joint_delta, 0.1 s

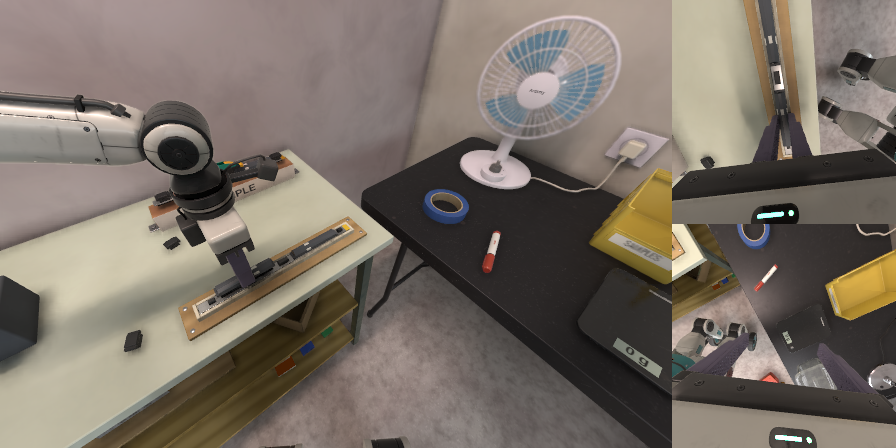R joints 140 -11 100 89 41 93 105, 342 -487 300, 0 0 -100, 0 -100 0, 128. L joints 113 37 -115 113 104 -74 13, 408 148 49, 0 0 -100, -83 -55 0, 17. Torso joints 248. Base. Camera 150 -4 438, 69 -4 -72, -5 -100 0

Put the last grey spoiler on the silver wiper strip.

L493499497499493505501492 B500500500
